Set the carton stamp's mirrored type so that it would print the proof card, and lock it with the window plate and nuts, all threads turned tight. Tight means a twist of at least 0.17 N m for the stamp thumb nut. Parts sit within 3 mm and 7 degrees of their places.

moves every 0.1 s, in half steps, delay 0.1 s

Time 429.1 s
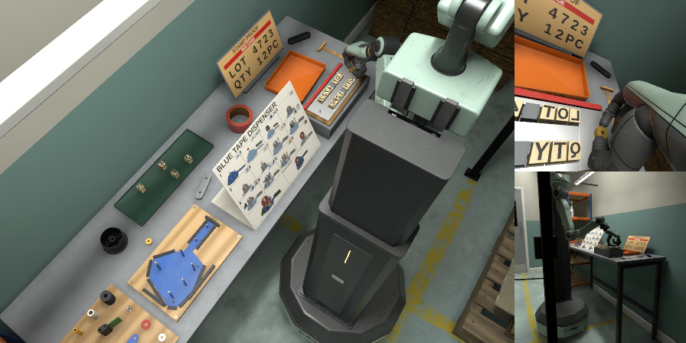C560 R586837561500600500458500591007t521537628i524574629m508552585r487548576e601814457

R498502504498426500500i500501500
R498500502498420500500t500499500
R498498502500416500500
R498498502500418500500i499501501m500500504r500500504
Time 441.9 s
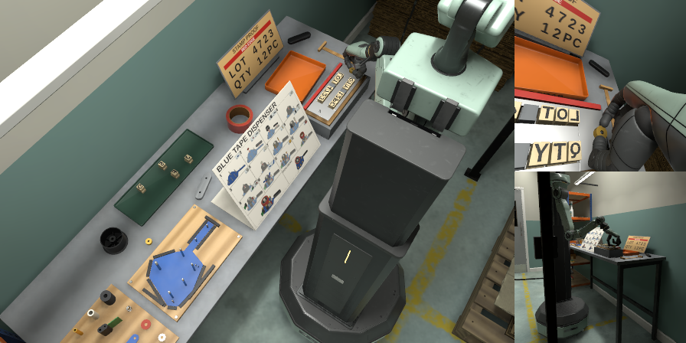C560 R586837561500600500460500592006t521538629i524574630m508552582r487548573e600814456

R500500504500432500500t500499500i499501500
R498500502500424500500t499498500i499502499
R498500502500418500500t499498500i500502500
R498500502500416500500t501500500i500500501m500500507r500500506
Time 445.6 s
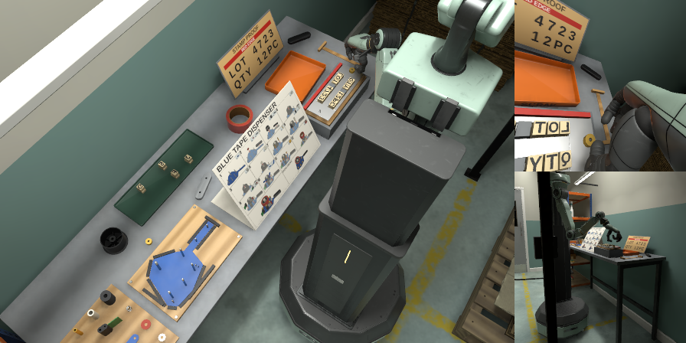C560 R586827561500600500466500594018t522530629i523583631m508552589r487549579e600813460

hold
hold
hold
R502500500
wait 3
B495500500
B486500500
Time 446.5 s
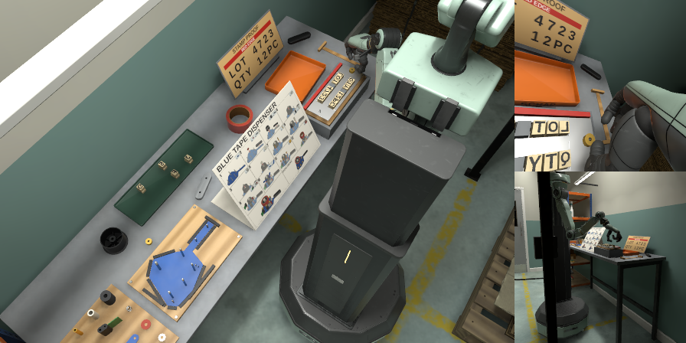C560 R586827561500600500466500594018t522530629i523583631m508552589r487549579e600813460

B475500500
B465500501
B457500501
B451500501
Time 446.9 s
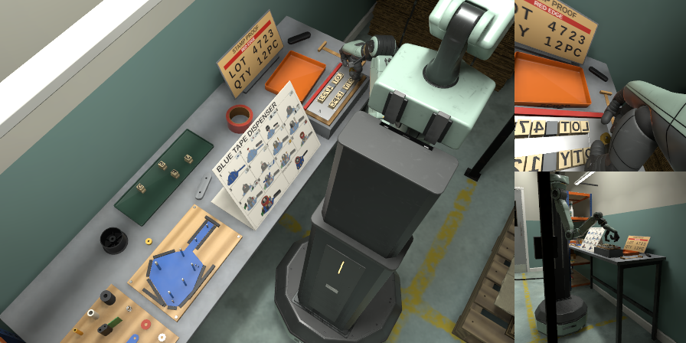C560 R579827551500600499465500594018t522530629i523583631m508552589r487549579e594813452

B446500501
B443500501
B443500501
B445500501
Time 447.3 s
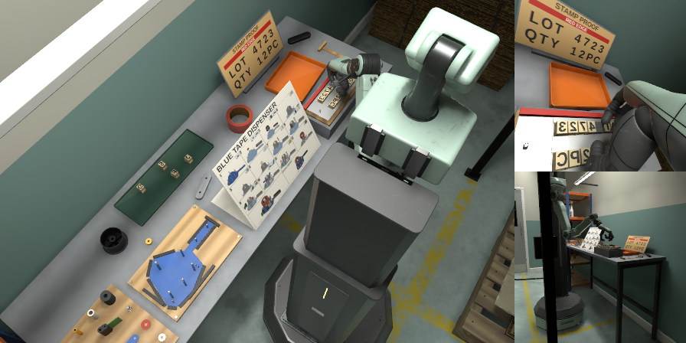C560 R564827531500600500465500594018t522530629i523583631m508552589r487549579e581813432

B449500501
B456500501
B463500501
B472500500
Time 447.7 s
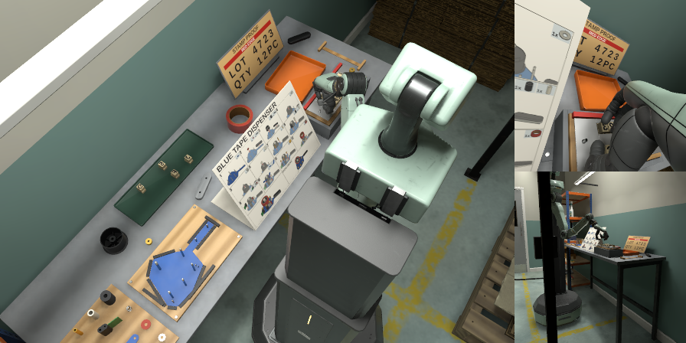C560 R552827513500600500465500594018t522530629i523583631m508552589r487549579e568813414

B483500500
B493500500
hold
hold
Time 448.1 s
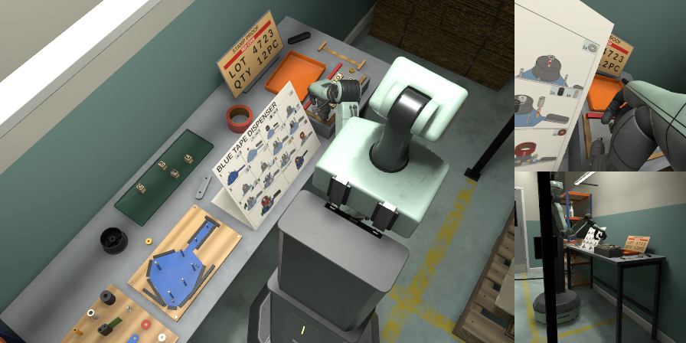C560 R548827507500600500465500594018t522530629i523583631m508552589r487549579e563813407

hold
hold
R498472498
R498442500
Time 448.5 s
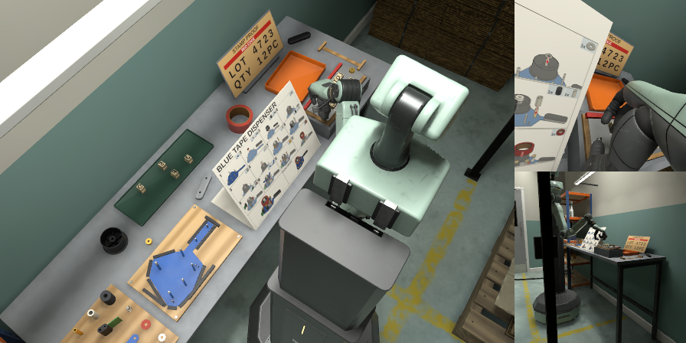C560 R548827507500600500465500594018t522530629i523583631m508552589r487549579e563813407

R492412499500498500500
R480390496502496500500
R465380490504492500500
R447384484504488500500
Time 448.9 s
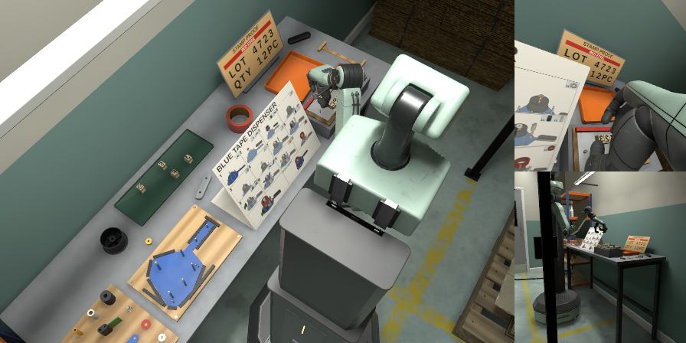C560 R545806507500600502463498593018t522530629i523583631m508552589r487549579e562809416

R424398480506482501500
R404420476508478503500
R388448470510474503500
R379472467512470503500
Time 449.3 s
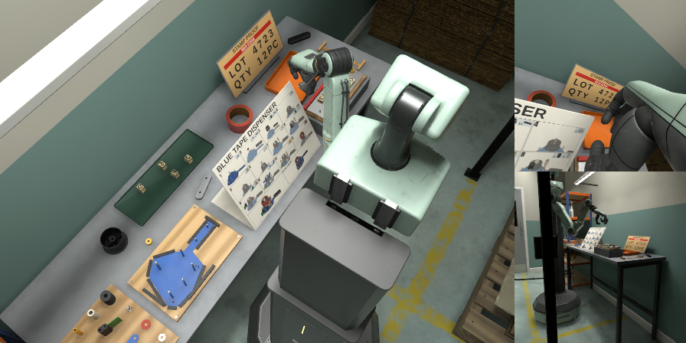C560 R527786502498600508450492586018t522530629i523583631m508552589r487549579e556803427

R375490465510470505500
R378500459510468505500
R380504451508464505500
R385506442504462504500
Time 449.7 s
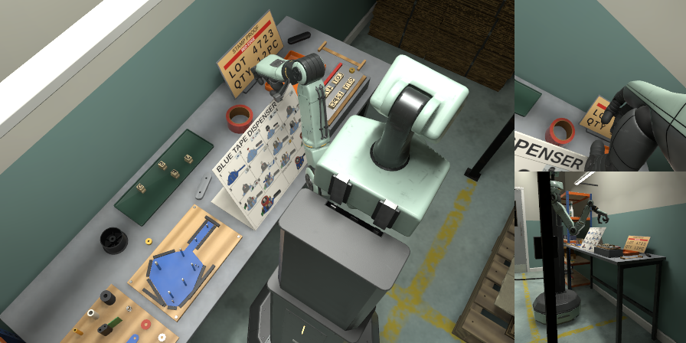C560 R500784494493599515431485571018t522530629i523583631m508552589r487549579e545803424

R391508430500460502500
R395512423496458498500
R402516415494456495500
R407518410495454493500
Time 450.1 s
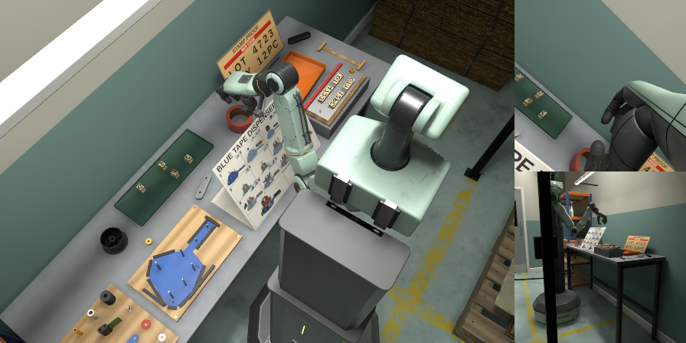C560 R476786478491599511413486547018t522530629i523583631m508552589r487549579e536803420

R411522406493452491500
R414526403493452489500
R416528401495452489500
R414530401497450490500
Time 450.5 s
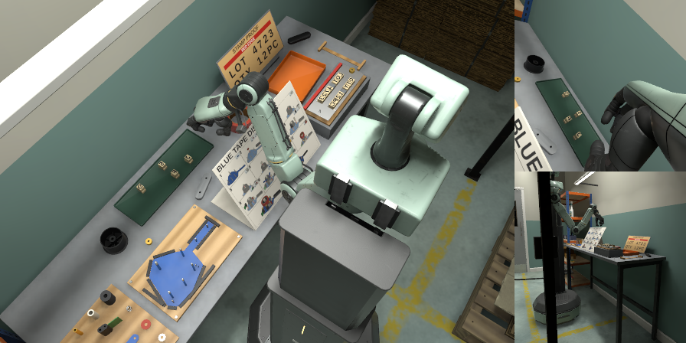C560 R457791456496600505401495514018t522530629i523583631m508552589r487549579e527802415

R412530402499448492500
R412528402501448494500
R411530404502448498500
R411530404502448500500
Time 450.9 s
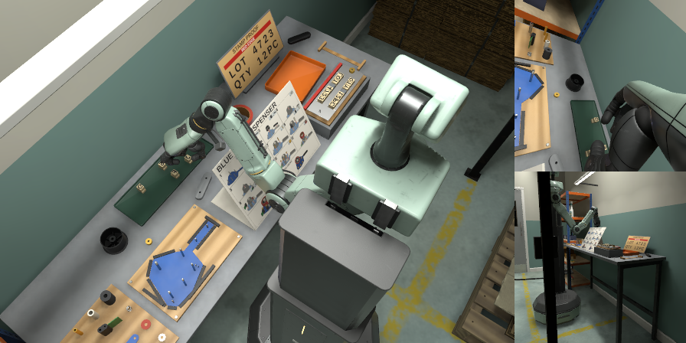C560 R438797434501600505403503475018t522530629i523583631m508552589r487549579e516800409

R411528406504448502500
R411528408504446504500
R413538412501446506500
R416554419501450508500
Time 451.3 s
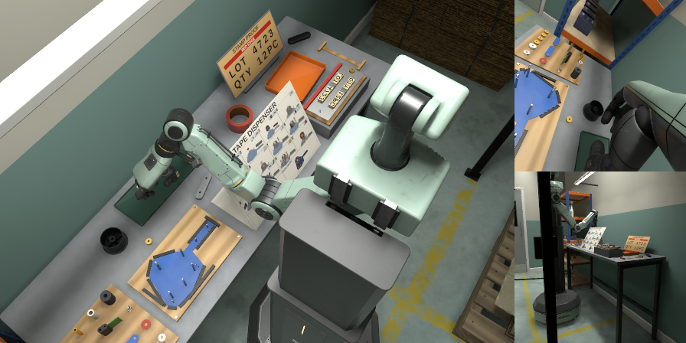C560 R418804414498600508421504438018t522530629i523583631m508552589r487549579e505795403

R431578430501458508500
R445600444499466508500
R460616462499476506500
R472624475500484504500
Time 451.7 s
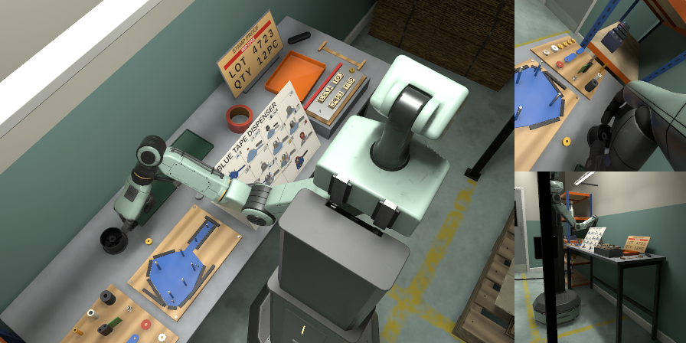C560 R404822399492599507443501418018t522530629i523583631m508552589r487549579e498792397

R485624486500490504500
R493616493500494504500
R498592496
R500564500
